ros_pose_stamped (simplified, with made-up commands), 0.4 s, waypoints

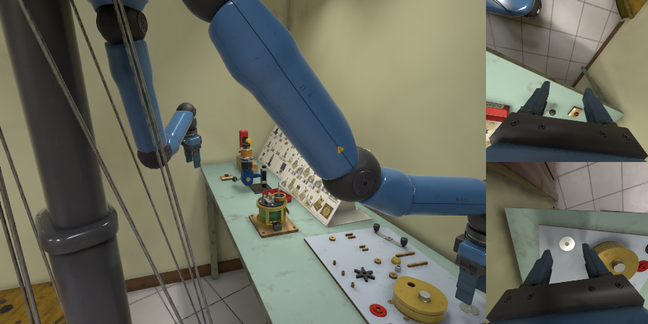R 539 -471 59, 0 0 -100, -99 16 0, 58. L 389 504 163, 11 10 -99, 2 99 10, 64. Base. Camera -166 -581 527, 58 76 -30, 79 -61 -3
right_pose: {position: {x: 0.5386, y: -0.4713, z: 0.0589}, orientation: {x: -0.647, y: 0.763, z: -0.001, w: 0.002}}
right_gripper: {position: 0.0581}
left_pose: {position: {x: 0.3895, y: 0.5042, z: 0.1630}, orientation: {x: 0.014, y: 0.997, z: 0.051, w: 0.052}}
left_gripper: {position: 0.0642}
base: {forward: 0.0000, left: 0.0000, turn_left: 0.000}

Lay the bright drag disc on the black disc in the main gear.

right_pose: {position: {x: 0.5377, y: -0.4735, z: 0.0211}, orientation: {x: -0.643, y: 0.766, z: -0.001, w: 0.002}}
right_gripper: {position: 0.0441}
left_pose: {position: {x: 0.3896, y: 0.5042, z: 0.1630}, orientation: {x: 0.014, y: 0.997, z: 0.051, w: 0.052}}
